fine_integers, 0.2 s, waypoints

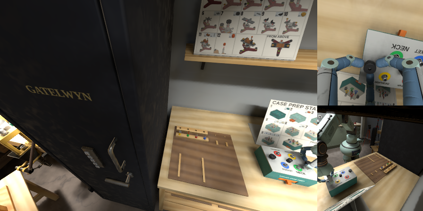R 458 -459 951, 0 0 -100, 35 94 0, 29, tips 0 -23 132, 19 11 132, -19 11 133. Base. Camera 53 227 1567, 74 15 -65, 20 -98 0
45801,-45927,95132,-5499,-30896,45,2911,0,-2293,13216,1944,1092,13213,-1939,1130,13289,0,0,0

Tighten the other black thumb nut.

45802,-45924,95106,-5535,-30890,47,635,0,-1187,12723,531,327,12514,-396,298,12469,-73,39,7
